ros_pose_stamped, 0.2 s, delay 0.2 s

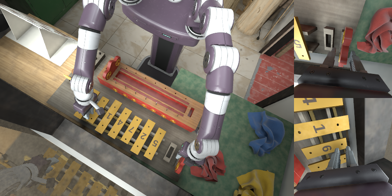R 648 -58 896, 27 1 -96, 96 1 27, 21. L 599 415 878, 19 -1 -98, 0 100 -1, 45. Base. Camera 716 249 1675, -33 -14 -93, -50 87 5
right_pose: {position: {x: 0.6482, y: -0.0577, z: 0.8957}, orientation: {x: 0.697, y: 0.704, z: 0.097, w: 0.094}}
right_gripper: {position: 0.0211}
left_pose: {position: {x: 0.5991, y: 0.4153, z: 0.8781}, orientation: {x: -0.001, y: 0.995, z: -0.003, w: 0.098}}
left_gripper: {position: 0.0448}
base: {forward: 0.0000, left: 0.0000, turn_left: 0.000}

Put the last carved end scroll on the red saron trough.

left_pose: {position: {x: 0.5996, y: 0.4155, z: 0.8779}, orientation: {x: -0.002, y: 0.995, z: -0.002, w: 0.098}}
left_gripper: {position: 0.0048}
base: {forward: -0.0001, left: 0.0001, turn_left: 0.000}
